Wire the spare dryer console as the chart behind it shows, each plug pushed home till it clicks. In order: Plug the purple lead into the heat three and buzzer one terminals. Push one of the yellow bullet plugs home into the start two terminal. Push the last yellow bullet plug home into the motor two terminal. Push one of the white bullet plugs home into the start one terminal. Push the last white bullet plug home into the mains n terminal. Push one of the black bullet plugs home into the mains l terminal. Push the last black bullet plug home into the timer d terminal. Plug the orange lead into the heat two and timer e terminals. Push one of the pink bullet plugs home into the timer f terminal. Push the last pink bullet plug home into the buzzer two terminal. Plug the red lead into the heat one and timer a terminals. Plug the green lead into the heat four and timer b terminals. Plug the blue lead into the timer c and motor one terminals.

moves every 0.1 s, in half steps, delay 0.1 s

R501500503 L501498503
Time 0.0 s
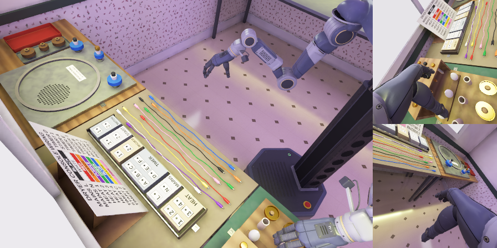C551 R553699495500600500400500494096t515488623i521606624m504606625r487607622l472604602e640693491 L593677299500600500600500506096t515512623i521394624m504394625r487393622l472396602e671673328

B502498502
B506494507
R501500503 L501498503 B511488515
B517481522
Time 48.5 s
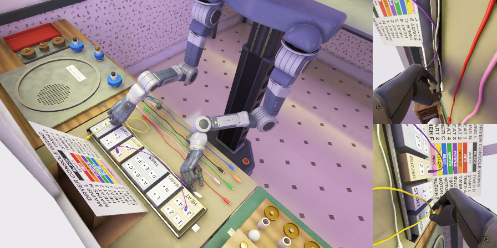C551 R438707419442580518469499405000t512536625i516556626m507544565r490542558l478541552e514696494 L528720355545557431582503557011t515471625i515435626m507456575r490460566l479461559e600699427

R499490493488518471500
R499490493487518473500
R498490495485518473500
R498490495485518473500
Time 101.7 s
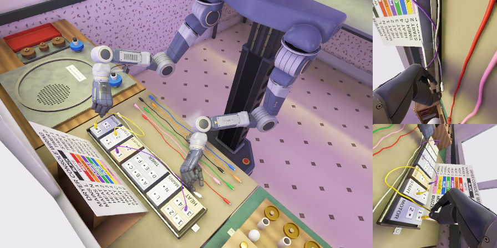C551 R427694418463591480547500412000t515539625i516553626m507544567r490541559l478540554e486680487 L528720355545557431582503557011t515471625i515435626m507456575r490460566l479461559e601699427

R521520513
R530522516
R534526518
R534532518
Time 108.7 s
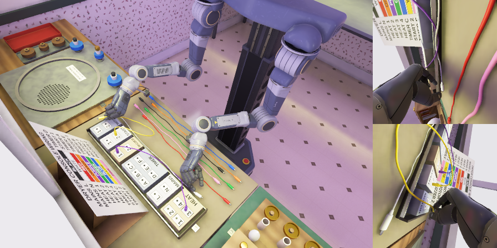C551 R428708427421557480525500403000t515539625i517555627m506544567r490541559l479541554e520699504 L528720355545557431582503557011t515471625i515435626m507456575r490460566l479461559e600699427

R501494498503508486500
R499492497504512478500
R498488495507516473500
R497486497506518470500i501491497m500500501r500500501l500500501
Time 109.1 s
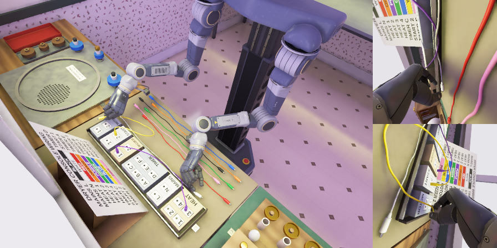C551 R428708426428568487518500402000t515539625i517555627m506544567r490541559l479541554e516698501 L528720355545557431582503557011t515471625i515435626m507456575r490460566l479461559e600699427

R497488497504516467500
R497488497504516467500
R497486497502518468500
R497488497502518468500
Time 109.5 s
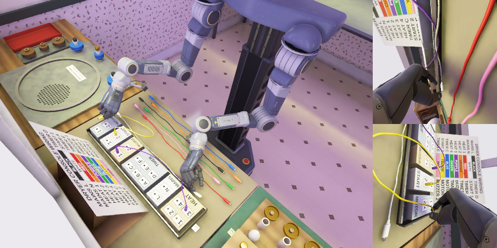C551 R427706426445584498504501400000t515539625i517555626m506544568r490541560l478541554e507694495 L528720355545557431582503557011t515471625i515435626m507456575r490460566l479461559e601699427

R495488496502516468500
R494488498499516470500
R494488498497516469500
R496488499497516469500
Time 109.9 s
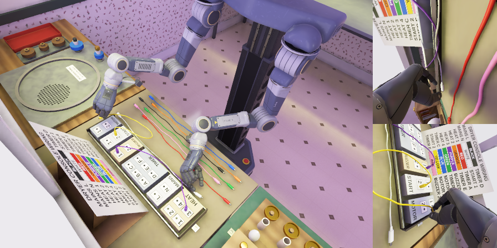C551 R427704425468595504492501400000t515539625i517555626m506544568r490541560l478541554e499689488 L528720355545557431582503557011t515471625i515435626m507456575r490460566l479461559e601699427

R494488498496518468500
R494490498495518470500
R494490498495518470500
R496492500493518469500
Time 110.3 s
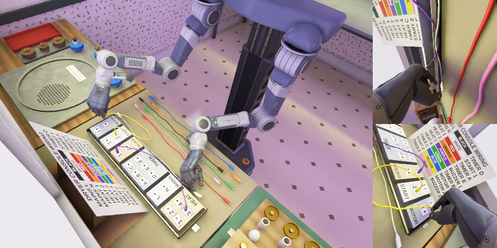C551 R426702424492600504479502402000t515539625i517555626m506544568r490541560l478541554e493684484 L528720355545557431582503557011t515471625i515435626m507456575r490460566l479461559e601699427

R494492500492516471500
R494490498490516470500
R496492499490518470500
R494496500490518470500
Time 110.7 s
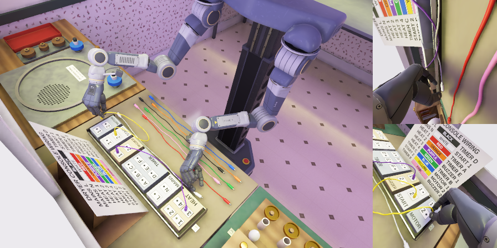C551 R425700423516599496466502406000t515539625i517555626m506544568r490541560l478541554e488679481 L528720355545557431582503557011t515471625i515435626m507456575r490460566l479461559e601699427

R494498500488518471500
R496502500487518473500
R497506501487516473500
R499508502489514478500
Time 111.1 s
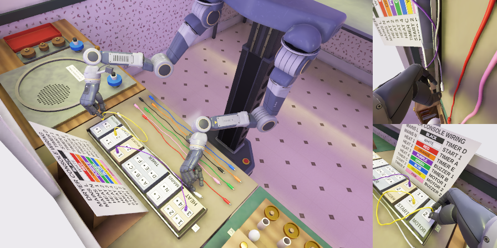C551 R425701423536592484454503411000t515539625i517555626m506544568r490541560l478541554e485676480 L528720355545557431582503557011t515471625i515435626m507456575r490460566l479461559e601699427

R499508502491510484500
R502508501
R502506501498502499500
R502504501
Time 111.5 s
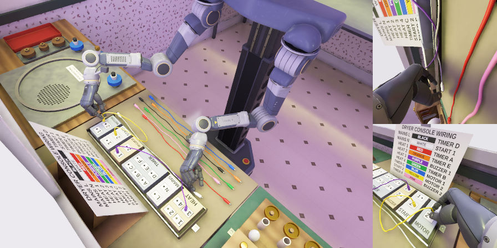C551 R425703423545587477449503414000t515539625i517555626m506544568r490541560l478541554e484676481 L527720355545557431582503557011t515471625i515435626m507456575r490460566l479461559e601699427

R502502501
hold
hold
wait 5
R504500501498500495500
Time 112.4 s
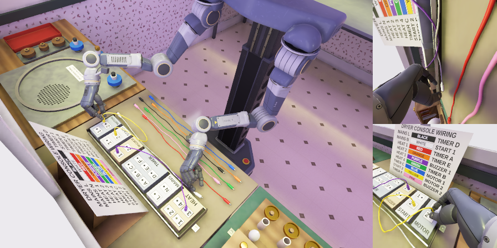C551 R425703423544587477449503414000t515539625i517555626m506544568r490541560l478541554e485676481 L528720355545557431582503557011t515471625i515435626m507456575r490460566l479461559e601699427

R504500501494500489500
R504500501493500491500
R504502501496500494500m500500499
R504504501497500497500
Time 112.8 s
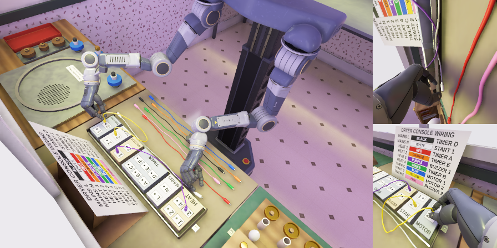C551 R425704423549583474449503414000t515539625i517555626m506544568r490541560l478541554e484675481 L527720355545557431582503557011t515471625i515435626m507456575r490460566l479461559e601699427

R502502501
R502504501
R502504501
R502504501
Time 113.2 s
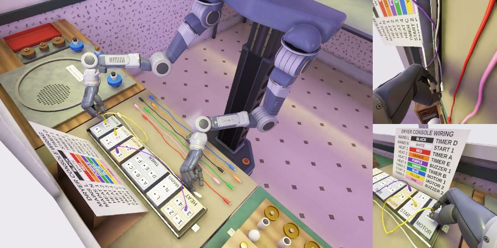C551 R425705423550582473449502414000t515539625i517555626m506544567r490541560l478541554e483675481 L528720355545557431582503557011t515471625i515435626m507456575r490460566l479461559e601699427

R502504501
R504504501
R504504501
Rt501511497i501489497r500500499l501500499
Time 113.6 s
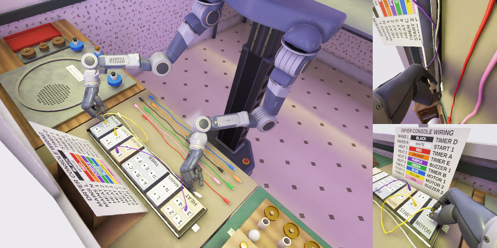C551 R425706423550582473449502414000t515539625i517555626m506544567r490541560l478541554e483676481 L528720355545557431582503557011t515471625i515435626m507456575r490460566l479461559e601699427

Rt501512496i501488496m500501499r500501498
Rt501513496i502487496m500501498l500501498
Rt501514495i502486495r499501498
Rt501515495i502485495m500501497r499501498l500501498
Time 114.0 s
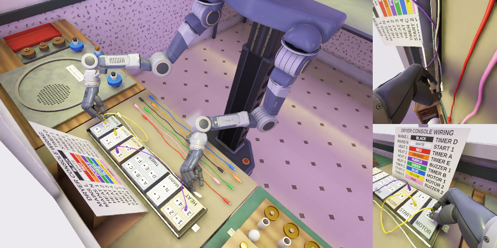C551 R425706423550582473449502414000t515539625i516555626m506544566r490542559l479541553e483676481 L528720355545557431582503557011t515471625i515435626m507456575r490460566l479461559e601699427

Rt501516495
Rr500501498
Ri503485495
hold
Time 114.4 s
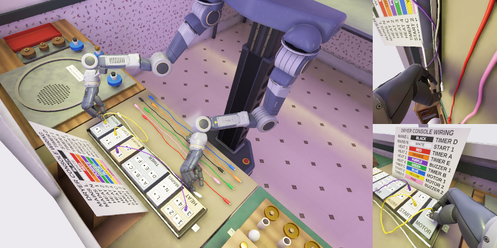C551 R425706423550582473449502414000t515539626i516554626m506545563r490543557l478542551e483676481 L528720355545557431582503557011t515471625i515435626m507456575r490460566l479461559e601699427

hold
R503506499
R501508498
R502512501
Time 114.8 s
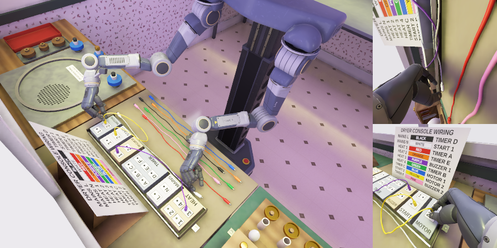C551 R425706423550582473449502414000t515538626i518554626m506545563r490543556l478542551e483675481 L528720355545557431582503557011t515471625i515435626m507456575r490460566l479461559e601699427

R504518501
R506524502
R506528502
R507532505
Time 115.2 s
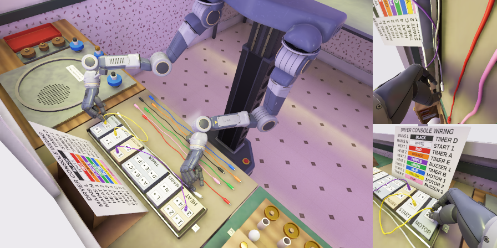C551 R425707423550582472449502414000t516538626i518553626m506545563r490543556l478542551e483675482 L528720355545557431582503557011t515471625i515435626m507456575r490460566l479461559e601699427

R507534505
hold
hold
hold
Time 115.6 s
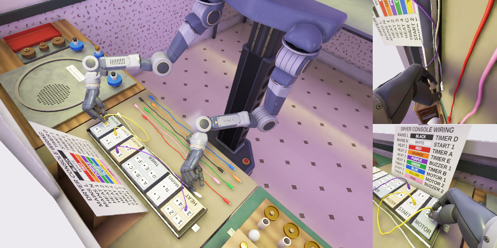C551 R425708423550582471449501414000t517538626i518553626m506545563r490543556l478542551e483676482 L528720355545558431582503557011t515471625i515435626m507456575r490460566l479461559e600699427

R506516502t499515495i501487495m500499501r500500501 Lt500498500i500502500
R504508501503500499500t498506497i499496498m500499505r500498504l501499503
R504504501500500500500t498496498i498506499m500500507r500497508l501497505
R504502501t498493499i498511500m500499509r500498505l500498504
R504500501t498493499i498512498m500499507
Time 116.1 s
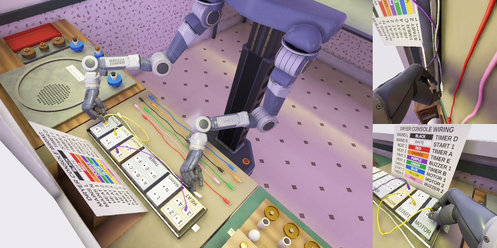C551 R425708422550582472449501414000t516536625i517554626m506544567r490541560l479541554e484676482 L527720355545557431582503557008t515470625i515437626m507456575r490460566l479461559e600699427

Rt498493499i497510498m500500502r500500502l500500502
R501492503t499498500i498503500m500500502 L502498501500502500500
R498486506i499500501r500500502
R491478507i500498501r500500502l500500502 L504500500500504500500
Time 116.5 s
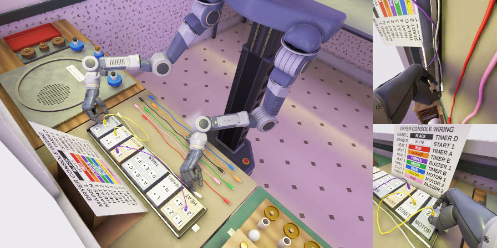C551 R425708423550582472449501414010t514529624i515565624m506544573r490540564l479539557e484676482 L527720355544557431583503556008t515469625i515437626m507456575r490460566l479461559e601699427

R487472510501500503500r500500502 L503498499500506500500
R487466510504498510500 L503498499500508500500
R492462510510496519500t501501500l501500501 L503500499500508500500
R499460508514496525500 L503500499499506502500
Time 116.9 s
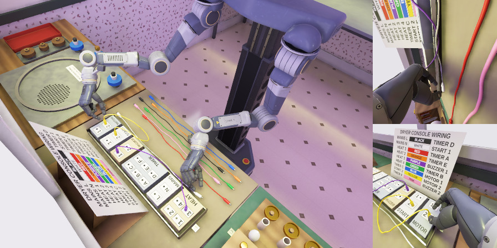C551 R422703425547584473450501414009t514530625i515564625m506543574r490540566l478539559e482674482 L527720355541557429585503552008t515469625i515437626m507456575r490460566l479461559e602699429

R506462507516496530500 L503498497499506502500
R515468510515496532500 L503498497500506500500
R524474514515494532500 L503498499500506500500
R531488519516494530500 L502498501500508500500
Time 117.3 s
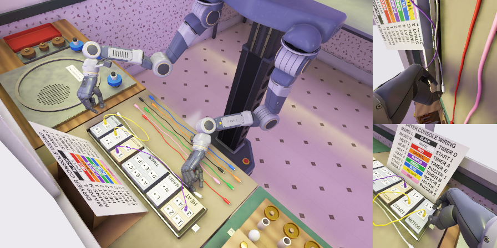C551 R422695427528595485452500412008t515531625i515564625m506544574r490540566l479539559e485677482 L527720354538557427587503548008t515469625i515437626m507456575r490460566l479461559e604699430

R534502522516496530500 L503500499500508500500
R536510523515496532500 L503500497500506500500
R534514522515494532500 L503498499500506500500
R532516522515494532500 L503498499500508500500
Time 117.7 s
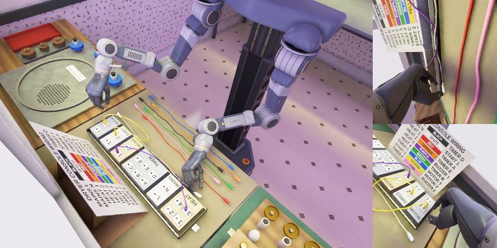C551 R428695432504600497455499411008t515531625i515564625m506544574r490540566l479539559e493685485 L527720354534557425590503543008t515469625i515437626m507456575r490460566l479461559e605699432

R530518521513496531500 L503498499499506502500
R529522520513496533500 L503498499500506500500
R527526519514496534500 L503498499500508500500
R526530517515496532500 L503500499500506500500
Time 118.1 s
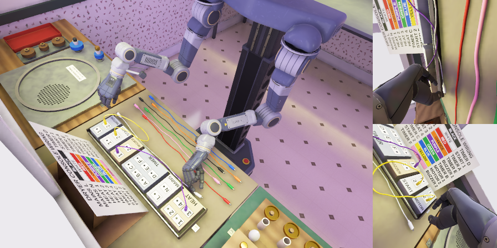C551 R433699437479597508459498409008t515531625i515564625m506544574r490540566l479539559e505693492 L527719353530557424592503539008t515469625i515437626m507456575r490460566l479461559e607699433

R524532514513496531500 L503500499500506500500
R521534513513494533500 L501498498500508500500
R517536511513496533500 L501498498499508502500
R514538508513496533500 L503498499500506500500
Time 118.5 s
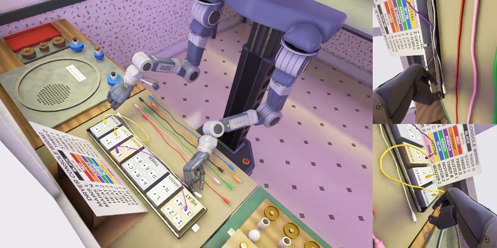C551 R437706441455588517463498407008t515531625i515564625m506544574r490540566l479539559e519698501 L527719353526557422594503533008t515469625i515437626m507456575r490460566l479461559e608699435

R510540506510496534500 L503500499500506500500
R509538506510496534500 L501500498500506500500
R507536503511496532500 L502498501500506500500
R506530502510496530500 L502498501500506500500
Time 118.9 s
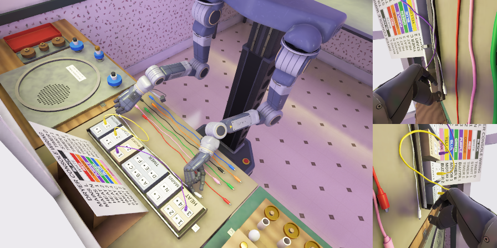C551 R439714442433571522466497406008t515531625i515564625m506544574r490540566l479539559e530700510 L527719352522557421596503529008t515469625i515437626m507456575r490460566l479461559e609699436

R506522502508498523500 L503500499500504500500
R504514501504498512500
R502508501 L500500500500502500500
R501502503499500502500
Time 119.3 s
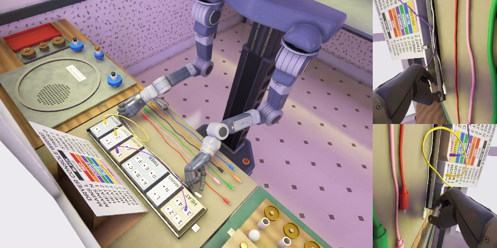C551 R439719442422558524469497405008t515531625i515564625m506544574r490540566l479539559e535699514 L528719352520557420596503526008t515469625i515437626m507456575r490460566l479461559e609699437

hold
hold
hold
hold
R497508501 L502506501
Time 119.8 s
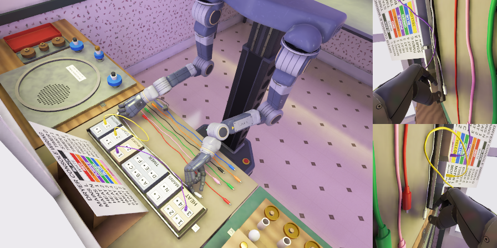C551 R439719442422557524469497405008t515531625i515564625m506544574r490540566l479539559e536699514 L527719352519557420597503525008t515469625i515437626m507456575r490460566l479461559e609699437

R497516501 L500516500499500502500
R497520501 L500520500
R500520500 L502520501
R502516501 L502516501
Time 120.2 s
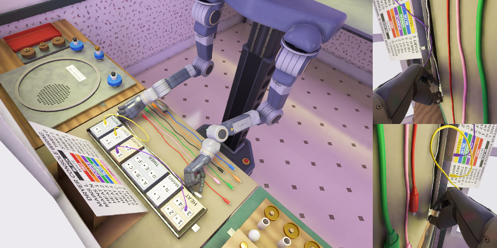C551 R438723442422557524468497405008t515531625i515564625m506544574r490540566l479539559e536699514 L527723351519557420597504525008t515469625i515437626m507456575r490460566l479461559e609699437

R504512501 L502512501
R503508503500502500500 L503508503
R505504504 L504504506500498500500
R507502505500506500500t501499500 L504502506500494500500
